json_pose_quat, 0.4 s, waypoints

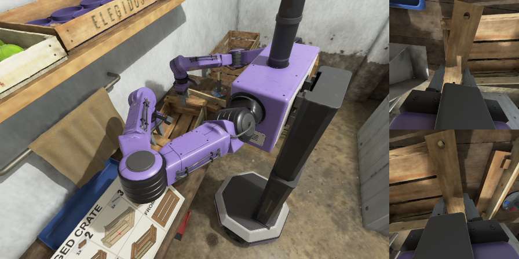R 486 0 965, 0 0 -100, 31 -95 0, 43. L 392 310 1016, 0 1 -100, 8 -100 0, 43. Base. Camera -93 597 1628, 45 -50 -74, -80 -59 -10
{"right": {"position": [0.486, 0.000, 0.965], "rotation": [0.002, -0.987, -0.159, 0.000], "gripper": 0.043}, "left": {"position": [0.392, 0.310, 1.016], "rotation": [0.003, -0.999, -0.041, -0.001], "gripper": 0.043}, "base": [0.000, 0.000, 0.000]}

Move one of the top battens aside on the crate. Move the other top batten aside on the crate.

{"right": {"rotation": [0.001, -0.987, -0.159, -0.001], "gripper": 0.033}, "left": {"position": [0.427, 0.259, 1.015], "rotation": [0.002, -0.977, 0.212, -0.002], "gripper": 0.033}}
